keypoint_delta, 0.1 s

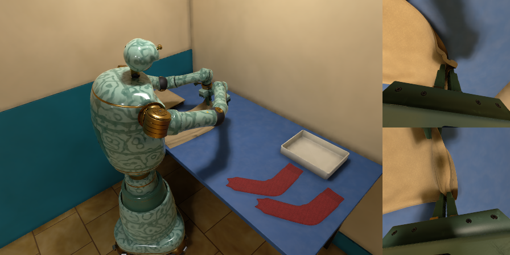R 162 893 1331, 12 95 30, 76 -28 59, 5. L 86 897 1441, 10 99 2, 75 -9 66, 8. Base. Camera 1778, -2 61 80, 100 4 0

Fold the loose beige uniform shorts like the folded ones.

R495484495505498504497501497 L488484491508498505515500511 B500500500
